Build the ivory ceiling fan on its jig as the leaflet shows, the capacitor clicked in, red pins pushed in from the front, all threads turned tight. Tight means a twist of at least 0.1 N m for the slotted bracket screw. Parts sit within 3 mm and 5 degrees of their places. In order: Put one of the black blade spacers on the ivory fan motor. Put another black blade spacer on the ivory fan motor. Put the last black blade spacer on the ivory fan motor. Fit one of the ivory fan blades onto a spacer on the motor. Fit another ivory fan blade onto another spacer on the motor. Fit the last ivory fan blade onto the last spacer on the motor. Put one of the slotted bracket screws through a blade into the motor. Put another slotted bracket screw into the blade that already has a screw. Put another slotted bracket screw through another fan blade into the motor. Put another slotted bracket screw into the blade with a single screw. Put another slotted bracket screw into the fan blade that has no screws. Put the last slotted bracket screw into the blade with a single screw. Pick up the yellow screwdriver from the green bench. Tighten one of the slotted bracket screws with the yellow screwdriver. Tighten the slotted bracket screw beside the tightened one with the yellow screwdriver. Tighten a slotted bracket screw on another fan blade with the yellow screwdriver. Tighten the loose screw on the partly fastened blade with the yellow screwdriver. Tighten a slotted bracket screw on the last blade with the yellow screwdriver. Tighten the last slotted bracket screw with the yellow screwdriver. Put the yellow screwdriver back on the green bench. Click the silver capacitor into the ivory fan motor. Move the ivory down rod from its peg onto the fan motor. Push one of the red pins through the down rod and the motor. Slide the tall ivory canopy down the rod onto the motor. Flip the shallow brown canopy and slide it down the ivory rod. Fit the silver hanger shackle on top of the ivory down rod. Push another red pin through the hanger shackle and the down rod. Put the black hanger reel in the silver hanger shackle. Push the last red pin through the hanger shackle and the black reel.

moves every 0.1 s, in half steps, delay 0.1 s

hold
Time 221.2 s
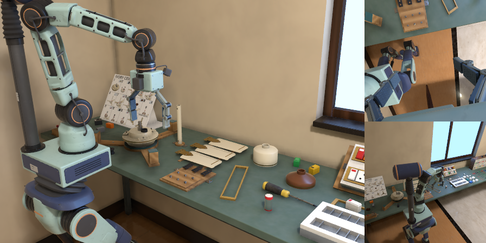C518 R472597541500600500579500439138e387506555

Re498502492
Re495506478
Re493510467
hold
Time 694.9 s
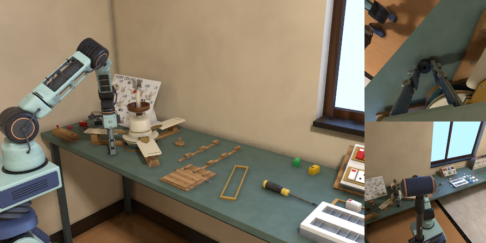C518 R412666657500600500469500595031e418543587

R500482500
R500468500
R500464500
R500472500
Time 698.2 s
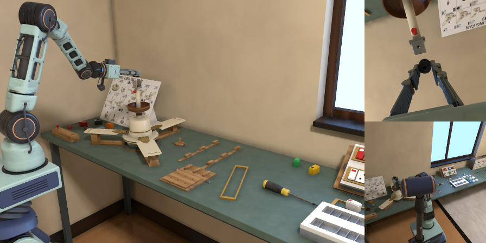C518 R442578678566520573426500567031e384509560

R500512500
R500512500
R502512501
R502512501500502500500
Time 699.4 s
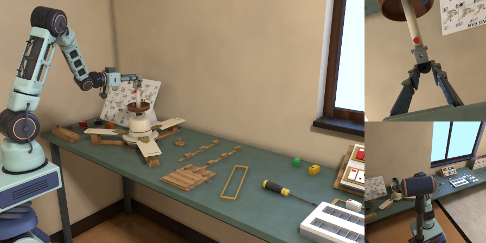C518 R442584679568507573426500568031e391514568

R499510497508500491500
R499512497506500494500
R497510498505500496500
R498510499
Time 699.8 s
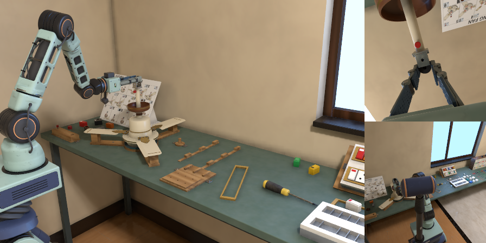C518 R442586678568500574426500568031e394517572

R499510502
R500510500
R500512500
R500512500
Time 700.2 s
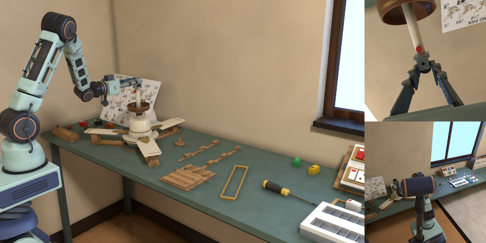C518 R442588678568500574426500568031e395518574

R500510500
R500510500
R501510498
hold
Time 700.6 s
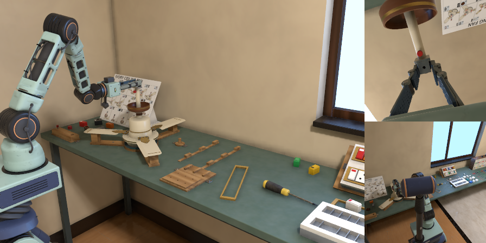C518 R442591678568500574426500568031e396519575

R500502500
hold
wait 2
R500500500500500500511
hold
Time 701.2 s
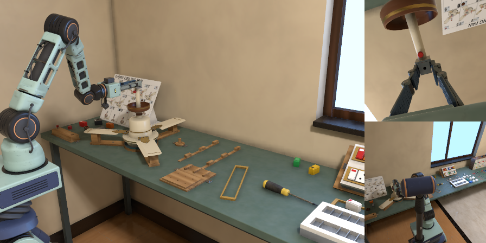C518 R442591678568499573427500568031e396520576

hold
hold
hold
R490492489
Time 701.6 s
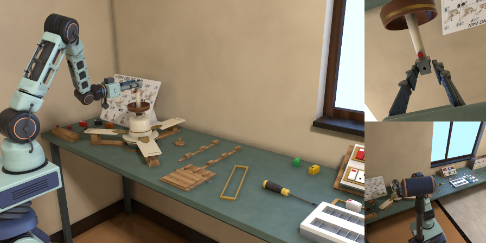C518 R442591678568499574426500568042e396520576

R478482476
R466478471498500506500
R462482478496502514480
R450504501490508529500
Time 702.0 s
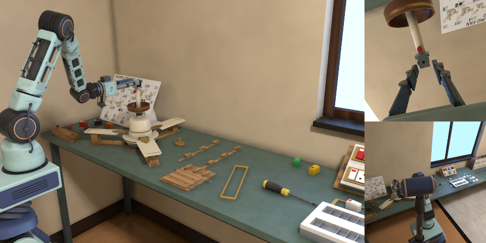C518 R437587673568502573427498568041e390514569

R432530527486512548500
R413544549486512555500
R406550556489514557500e495508526
R403554556492516557500
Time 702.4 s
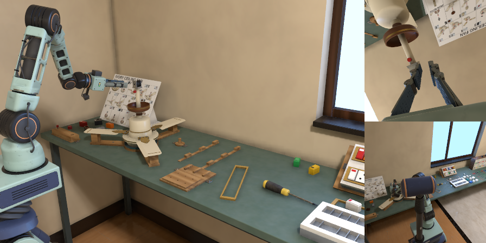C518 R420594680567533566436480574022e384513570

R407554554496516554500
R405554555497516553500
R407554554498518551500
R405554555501520550500e515548565
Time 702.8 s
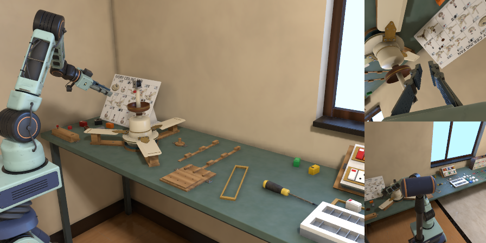C518 R399606693556561556459461582022e386520583

R407552551502522552500e514552562
R407550551502522552500e508554560
R404550552502524552500e503558562
R402552551502524552500e499562559
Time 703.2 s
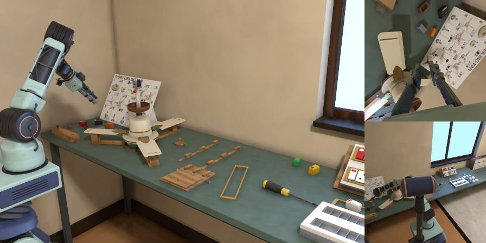C518 R378617704537579549491451587022e387533598

R404552552502524552500e496562554
R402550551502526552500e492566552
R401550550499526552500
R400550547498526554500
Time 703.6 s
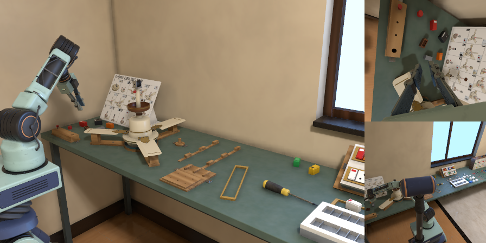C518 R356629715513589543528455585022e385548610

R401548545498524554500
R401548543496522554500
R402546541491520554500
R413542534487516549500
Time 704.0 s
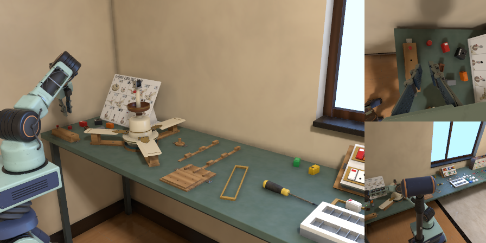C518 R334639725484591539558477578022e380566619

R429538525487510542500
R458536513491506528500
R487534506
R499520502501500503500
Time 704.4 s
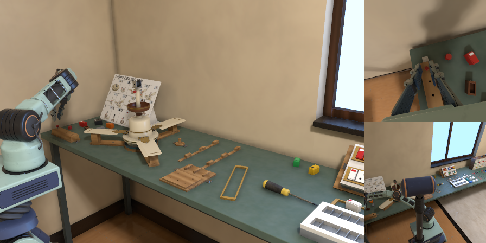C518 R321648729463587533567500574022e375579623

hold
hold
hold
R502512501
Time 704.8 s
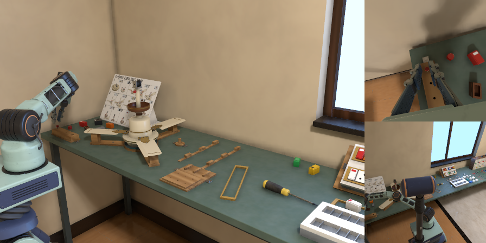C518 R321650729463587533567500575022e375579623

R502526501
R501530503
R499524502
R500514500
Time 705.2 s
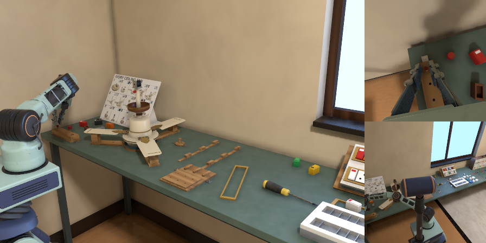C518 R321655730463587533567500575022e375582624

hold
hold
R500500500500502500486
hold
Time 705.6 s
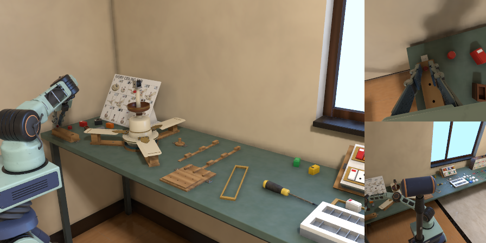C518 R321656730463587534567500574022e375583624

hold
hold
R500500500
R500500500500498500495
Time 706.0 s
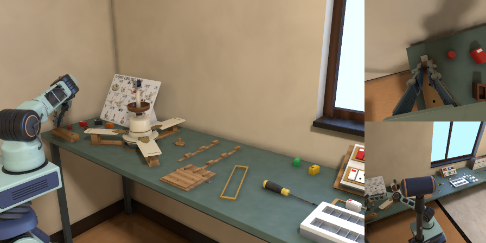C518 R321656730463587534567500574012e375582624

R500498500
R500488500
R500476500e506496499
R500472500e503494499
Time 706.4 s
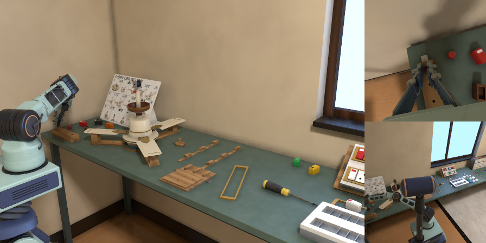C518 R321654730463587534567500575011e375582624

R500476500
R500474500
R500478500
R500486500
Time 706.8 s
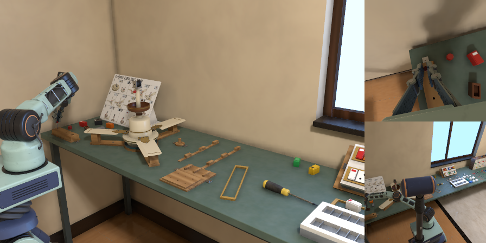C518 R321648730463587534567500575011e375579623

R500496500
hold
hold
hold
R510496495499496487500
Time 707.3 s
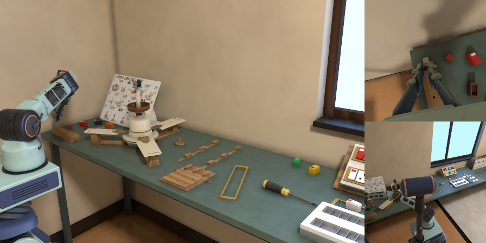C518 R321647730463587534567500575011e375579623

R522492488498488470500
R540482476496482455500
R559474464493478445500
R576466457491472441500
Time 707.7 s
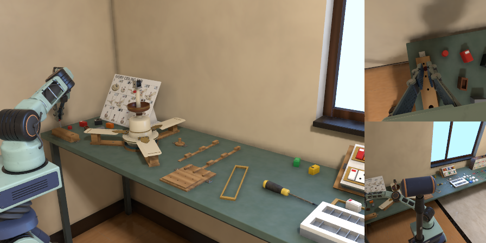C518 R328645726482594529557486581011e369572623

R582466451485470442500
R587464444482468443500
R590460442481466445500e504456486
R593458441479464448500
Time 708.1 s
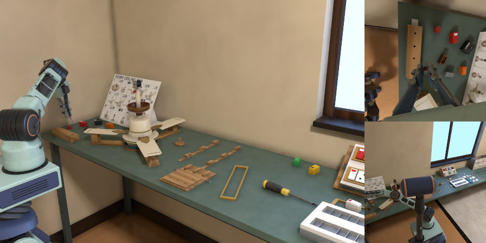C518 R346637715518596520527476593011e367562620

R595458442476462449500
R594458440473460449500
R593456439471462453500
R595454438470462454500
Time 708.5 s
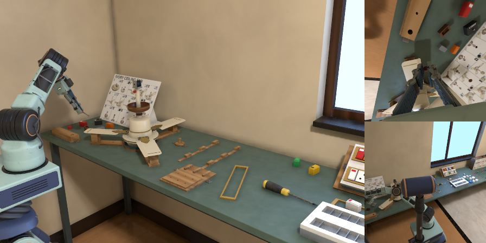C518 R366628702548587514492489599011e371550614

R594452440467462455500e526452467
R593452439465462455504e527454465
R590452439464462457500e525450459
R590452439462462459500
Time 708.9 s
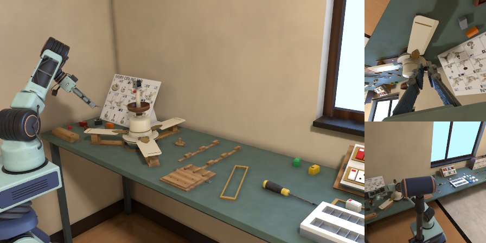C518 R387617689571570513464520591011e377539606

R591450438462464459500
R587448440462466459500
R585446439462466459500
R584444438462466459500e513446432
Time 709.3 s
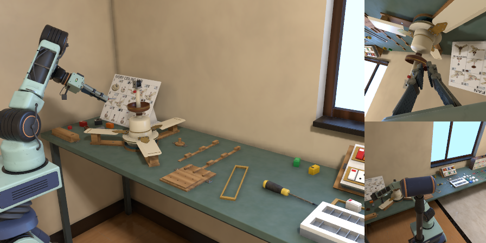C518 R407606676585549519453556568011e381526593

R580444440463468462500e511448428
R567450448468470465500e502454432
R555456460476474470500e498464441
R541474488486486481500
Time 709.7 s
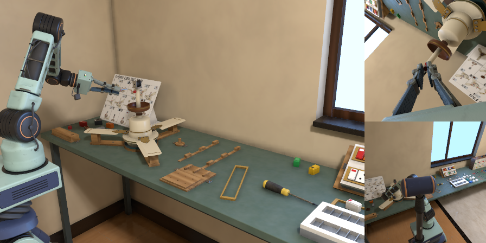C518 R423594664590530531460583539011e382516577

R530492512494496491500
R513502516
hold
hold
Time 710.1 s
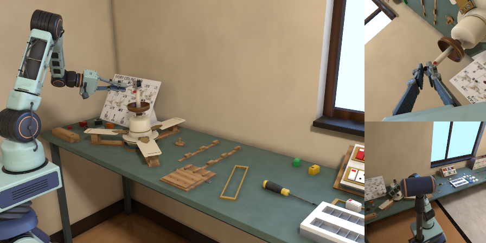C518 R428592665591525533464587534011e383516578

R500498500
hold
R504500505502498501500
R507500507
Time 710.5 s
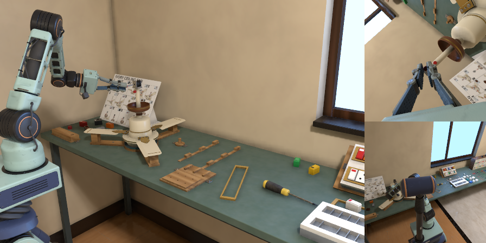C518 R428592665591525533463587534011e383516578

R507500507500498500500
R507500507
R507500507
R507500507499498502500
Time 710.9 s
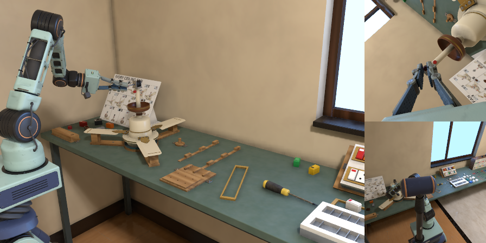C518 R430592666590525535463586534011e384516578

R507500507
R507498507499500502500
R506498509
R506500509499500502500
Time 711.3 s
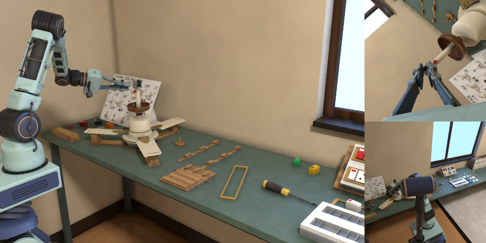C518 R432592668590527535462586533011e384517578

R507500507
R507500507
R506500509
R506500509499500502500
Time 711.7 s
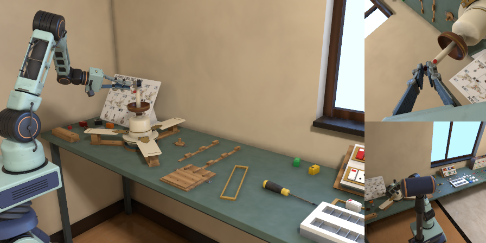C518 R433591670590527535461586533011e385517579

R507498507
R507498507
R507500507498500499500
R507500507
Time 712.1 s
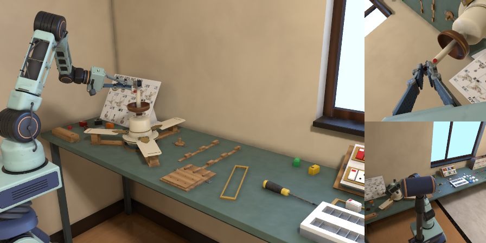C518 R435591672589528534460586532011e386518579

R506500506500500500500
R506498506
R506500506
R506500506
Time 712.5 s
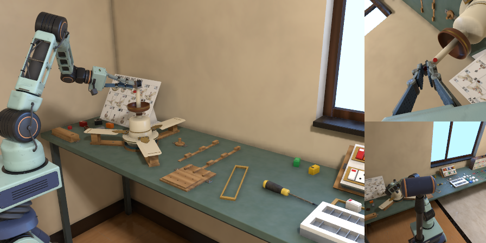C518 R436591673590529534460586531011e386518580

R506500506
R506500506
R506500506
R506500506
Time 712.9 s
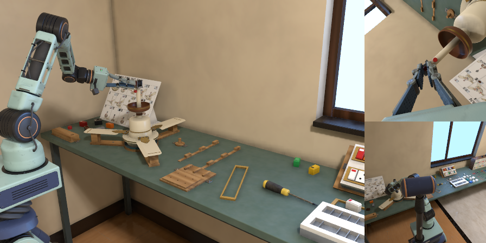C518 R437591674590528534461586532011e387519581

R506500506
R506500506
R506498506
R500500500
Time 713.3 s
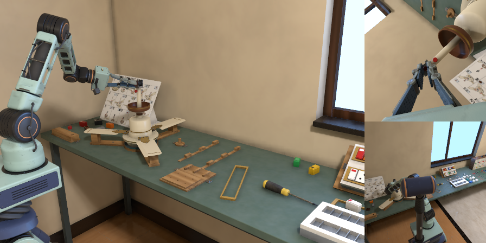C518 R438591675590529534460586531011e387519581

hold
hold
hold
hold
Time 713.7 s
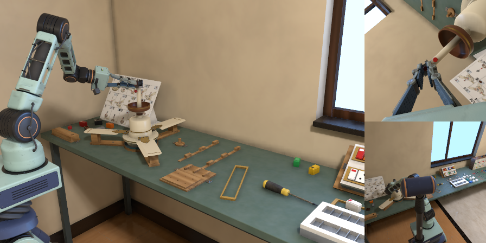C518 R438591675590528534461586532011e387519581

hold
R497500498501500498500
R493502493504500498500
R491502492505500496500
R493502493502500497510
R496502495501500498508
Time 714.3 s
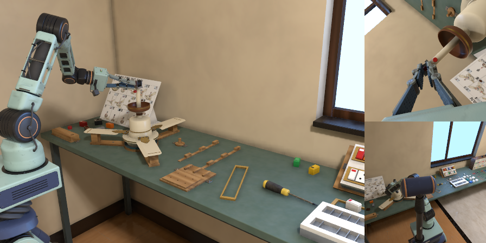C518 R437592674590526535462586534011e386519581

hold
hold
R498500499
R489498488
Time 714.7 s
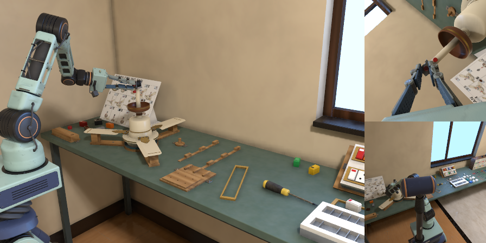C518 R436592673590525535463586534020e386519581

R475492476
R460482469
R450474467
R443468470
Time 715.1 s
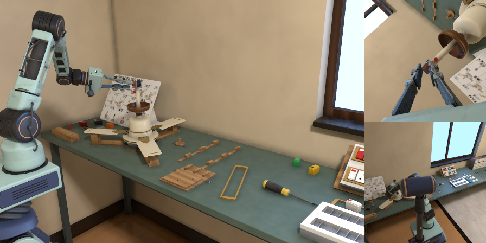C518 R430589668590525536463586534020e381515576

R444466476
R455472480
R470482488
R484492495
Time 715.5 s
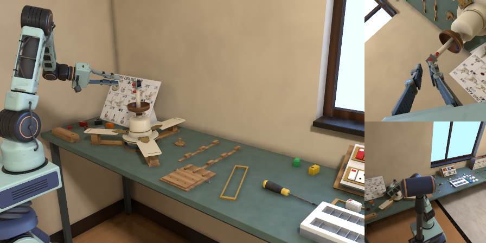C518 R419583663590525536462586534020e376511571

R497498498
hold
hold
R486492493500500500540
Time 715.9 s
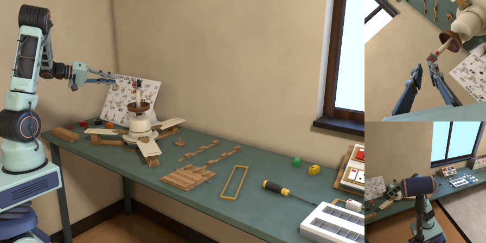C518 R418582662590525535463586534020e376511571

R469482485500500500540
R459478478500500500540
R459480478500500500540
R466480483500500500540
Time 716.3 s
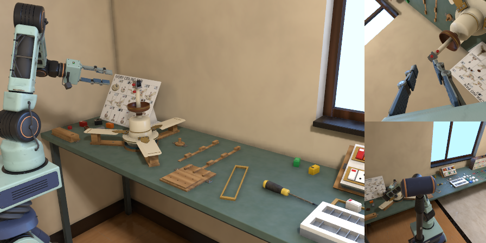C518 R410578658590525536462586534059e372509566

R474484485500502500531
R485492490
hold
hold
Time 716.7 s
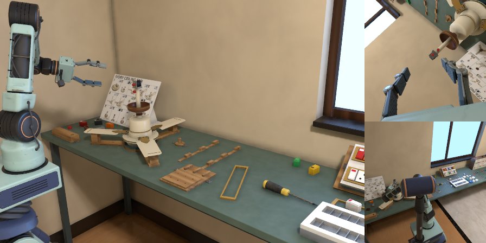C518 R406576656590525535463586534090e370508564

hold
hold
hold
hold
